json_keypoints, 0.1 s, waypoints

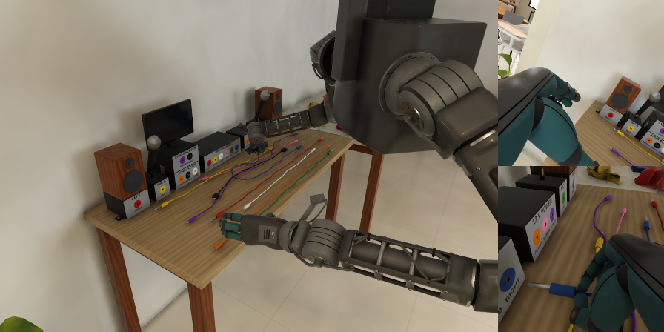R 204 -711 32, 33 -35 -88, -77 -64 -3, 0, tips 17 36 106, 19 53 109, 6 44 67, -10 42 59. L 348 100 247, 9 -89 -44, -99 -2 -15, 96, tips 15 12 123, 21 -106 124, 4 -106 125, -13 -107 122. Base. Camera 447 744 726, -14 -88 -46, -99 16 -1
{"right": {"points": [164.5, -668.6, 137.7, 211.5, -704.6, 32.8, 196.1, -717.4, 32.2], "thumb": [17.5, 36.4, 106.4], "index": [19.2, 53.1, 108.5], "middle": [6.5, 43.8, 66.7], "ring": [-10.2, 41.9, 58.9]}, "left": {"points": [337.7, 207.0, 299.9, 290.7, 98.8, 237.9, 405.3, 101.0, 255.7], "thumb": [15.1, 12.0, 123.1], "index": [21.1, -105.7, 124.2], "middle": [4.0, -106.2, 125.3], "ring": [-12.5, -106.9, 121.5]}, "base": [0.0, 0.0, 0.000]}

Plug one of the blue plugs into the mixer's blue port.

{"right": {"points": [164.5, -668.7, 137.7, 211.4, -704.7, 32.8, 196.0, -717.5, 32.2], "thumb": [18.5, 40.4, 104.3], "index": [19.2, 49.4, 106.2], "middle": [6.5, 44.3, 65.5], "ring": [-10.2, 42.2, 57.4]}, "left": {"points": [337.3, 206.9, 300.1, 290.3, 98.7, 238.1, 404.9, 100.9, 255.9]}, "base": [-0.1, -0.1, 0.000]}
